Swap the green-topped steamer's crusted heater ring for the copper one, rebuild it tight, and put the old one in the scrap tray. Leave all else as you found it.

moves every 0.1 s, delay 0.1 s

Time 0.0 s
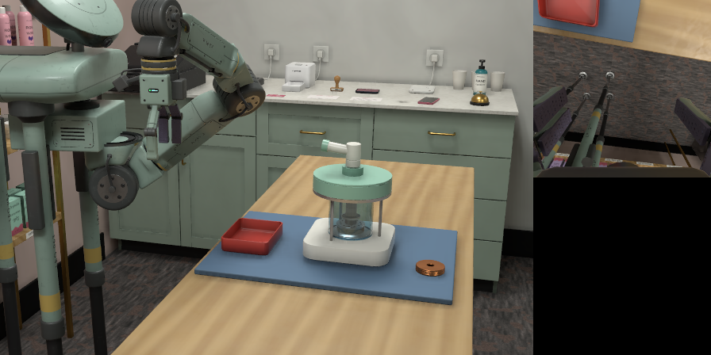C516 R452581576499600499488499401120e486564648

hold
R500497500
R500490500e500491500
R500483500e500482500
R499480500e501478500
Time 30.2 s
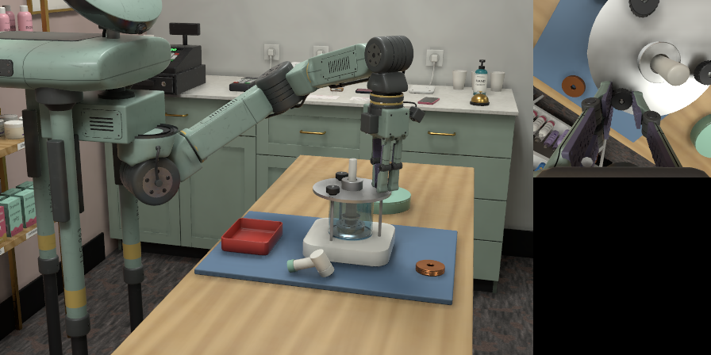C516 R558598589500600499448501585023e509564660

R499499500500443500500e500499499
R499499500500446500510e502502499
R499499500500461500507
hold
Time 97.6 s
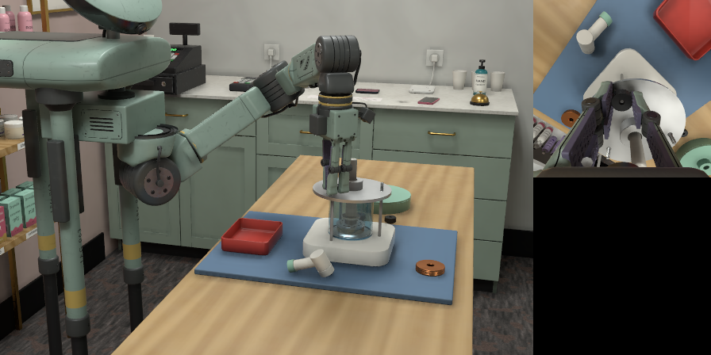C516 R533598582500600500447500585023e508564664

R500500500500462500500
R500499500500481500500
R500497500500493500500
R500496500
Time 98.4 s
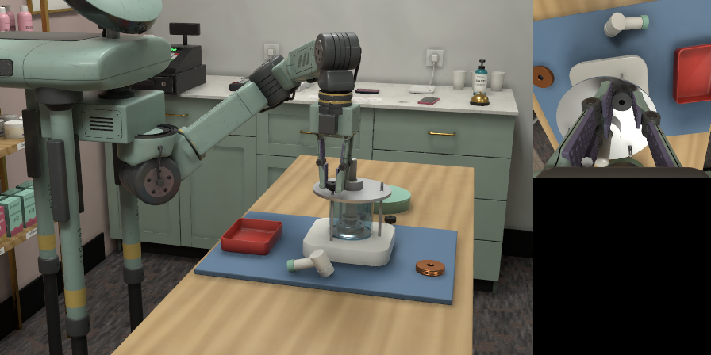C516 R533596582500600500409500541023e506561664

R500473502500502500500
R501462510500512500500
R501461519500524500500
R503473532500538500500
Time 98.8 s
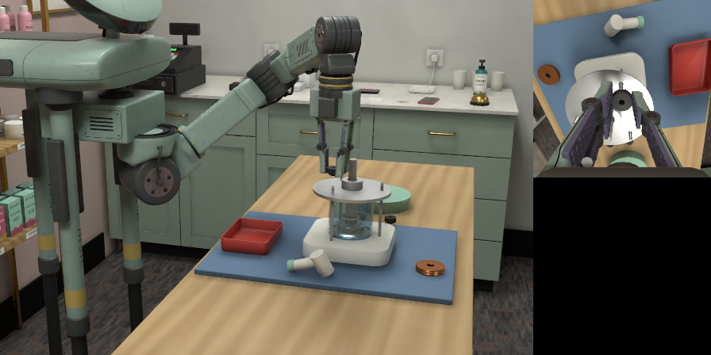C516 R533587584500600500412500547023e504558663

R504489541501548500500e496512524
R505504546501554500500e490512533
R505513547501555501500e487513537
R505520547501556501500e488518538
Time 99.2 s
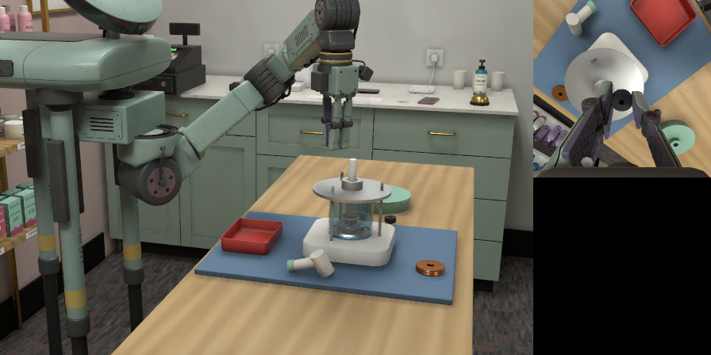C516 R535580600500600499459501591023e502562673

R504525545501555500500e488523537
R504530545500554500500e487527536
R504532543500553501500e479520535
R505535542501552501500e469507534
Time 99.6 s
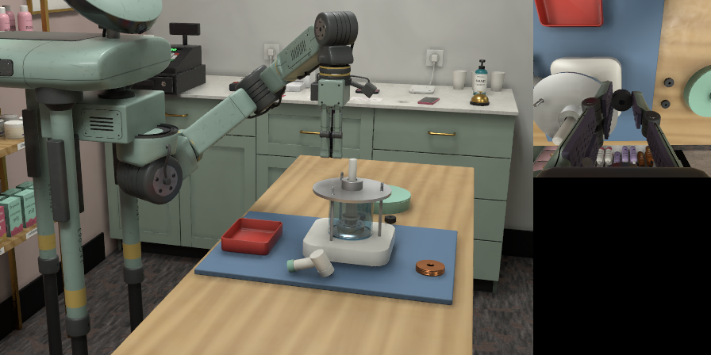C516 R536590619500600500537500593023e496571689

R504536540501549500500e466502530
R503538538500546500500e470509528
R503541535500543500500e476517525
R503543532500539500500e479519521
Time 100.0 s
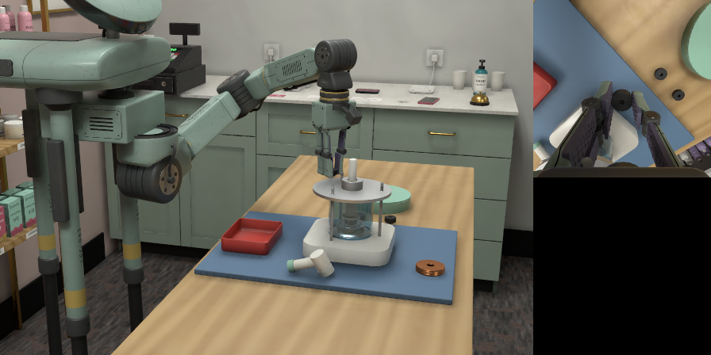C516 R538606637500600500590500544023e483575702

R503545529500535500500e482521518
R502544521500526500500e487522515
R501542514500518500500e488510510
R501530507500509500500e492500504
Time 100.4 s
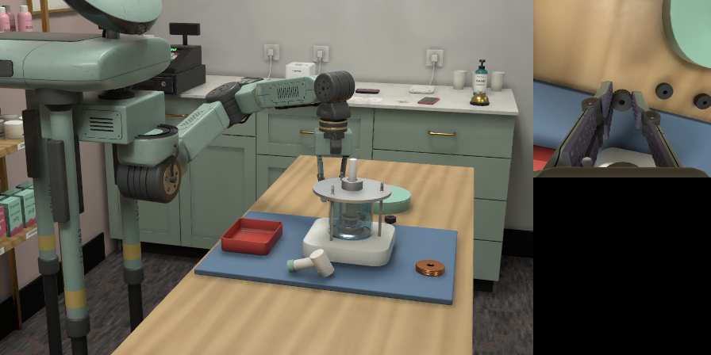C516 R539626649500600500600500496023e475585710

R500516503
R500507500
R500502500500500500500
hold
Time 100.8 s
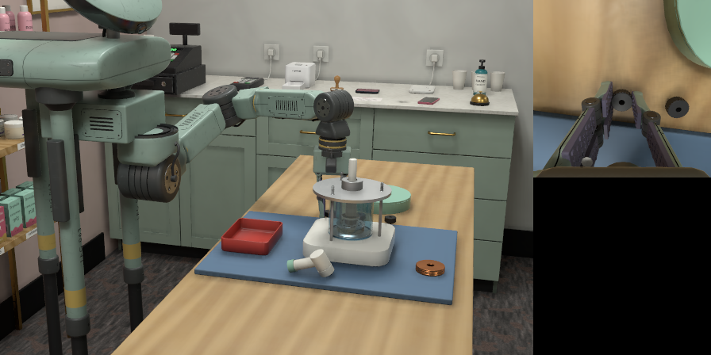C516 R539634651500600500599500488023e473585712

hold
R500500499500500500510
hold
R500500500
hold
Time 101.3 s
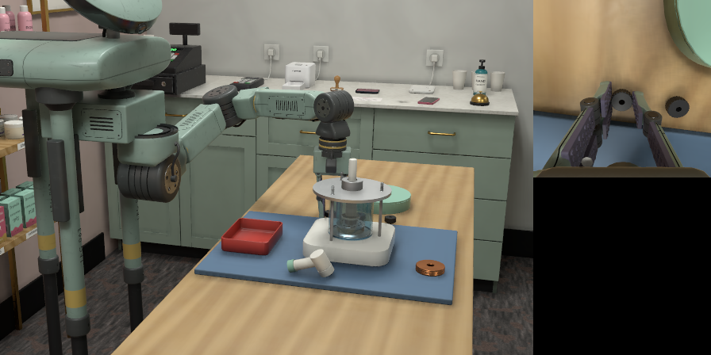C516 R539634651500600500599500488029e473585712

hold
hold
R500487499
R500473498500502500521
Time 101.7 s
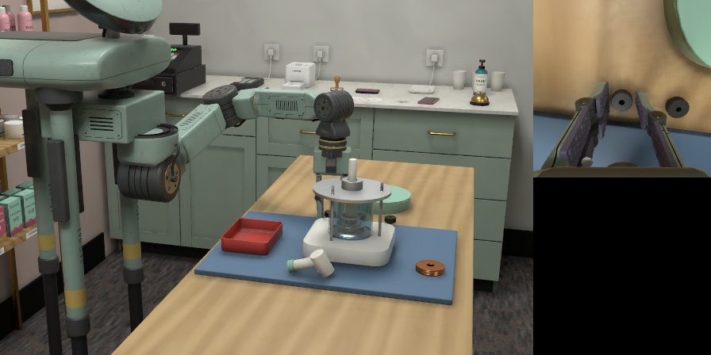C516 R539634651500600500599500488033e473585712

R501459491500508500500
R502453483500514500500
R502451474500521500500
R502454469500526500500
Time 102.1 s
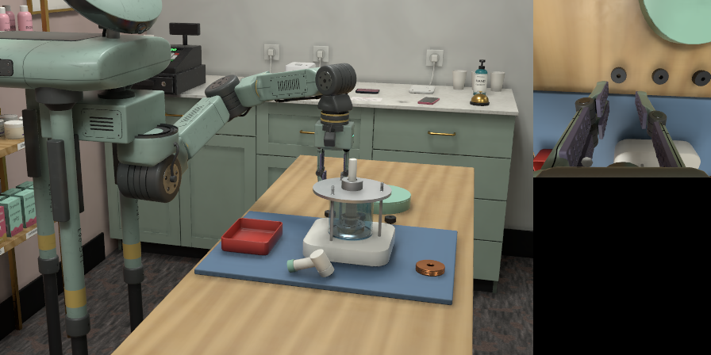C516 R539616646500600500596500473033e476579708

R502456465501529500500
R503458463501531500500
R503461460500533501500
R503463459500535501500
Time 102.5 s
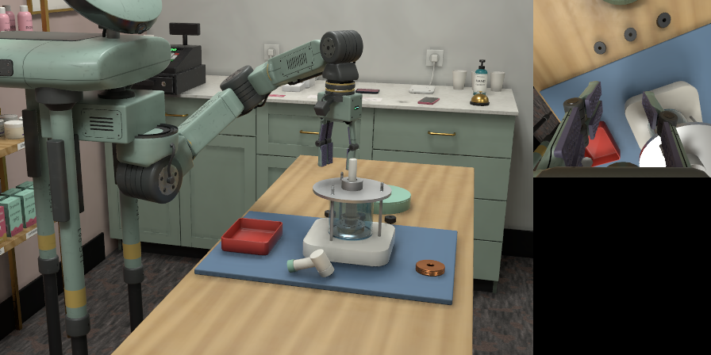C516 R541597631500600500576500435055e487571697

R503466456500538500500e528487461
R504470453500539500500e522482459
R504475449500543500500e519480456
R504483449500543500500e516484458
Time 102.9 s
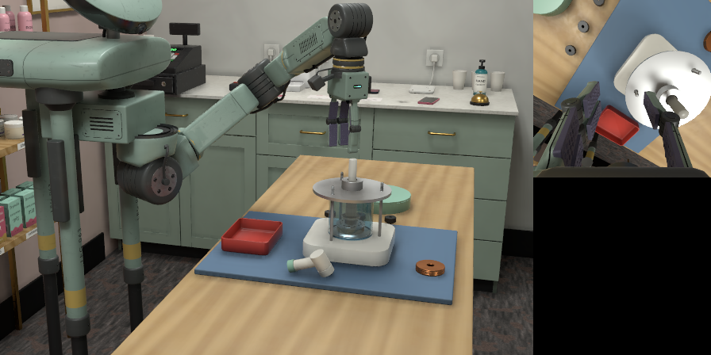C516 R542583612500600500529500404054e499565681

R503501455499538500500e517498467
R502517464499530500500
R502527478500519499500
R501528489500510499500
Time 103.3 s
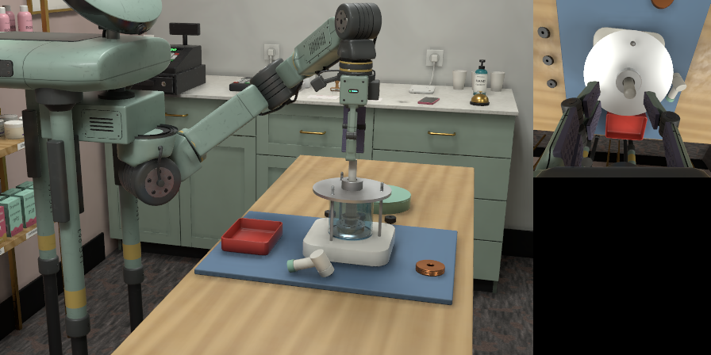C516 R543585594499600500478500402054e506563666

R500518497
R500508500
hold
hold
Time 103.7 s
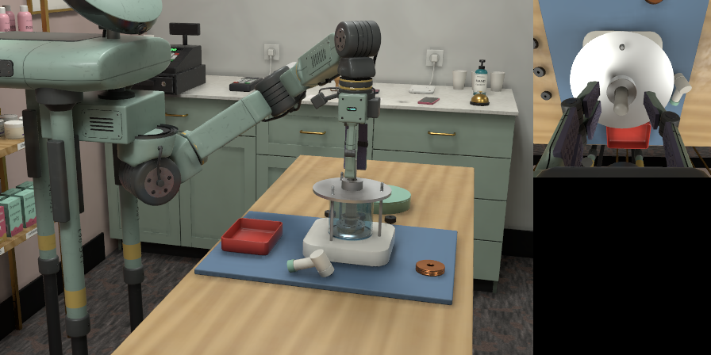C516 R544592592500600500473500404055e509568667

R500509500
R501517500
R501518500
R500512500
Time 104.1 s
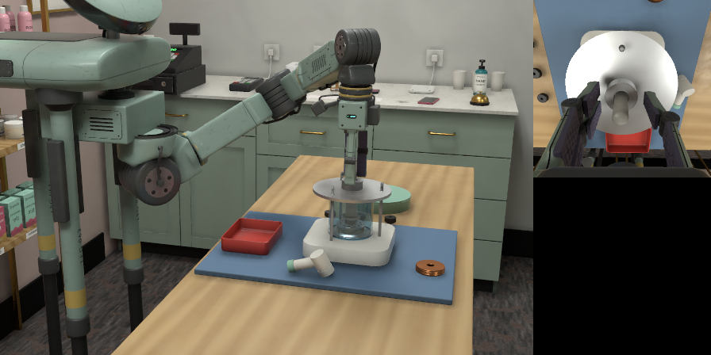C516 R544596592500600500474500404054e509569668

R500506500499501500500
hold
hold
R499500500500500500474
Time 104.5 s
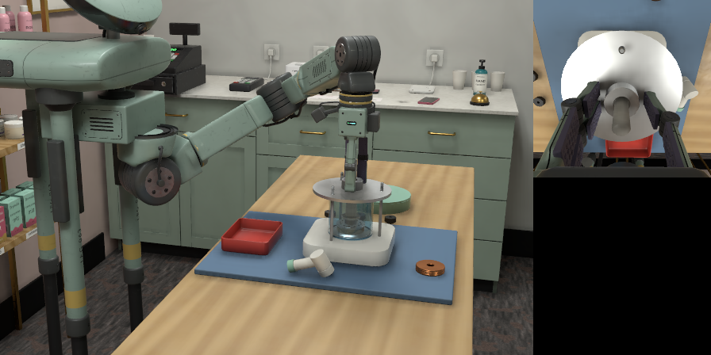C516 R544599592500600499473500404054e510571669

hold
hold
hold
hold
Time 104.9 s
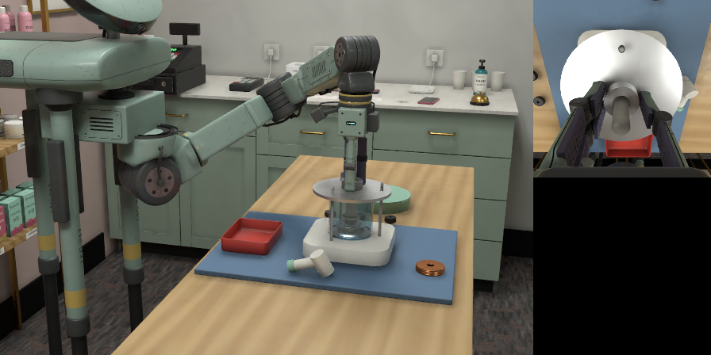C516 R544599592500600499473500404040e510571669

hold
hold
hold
hold
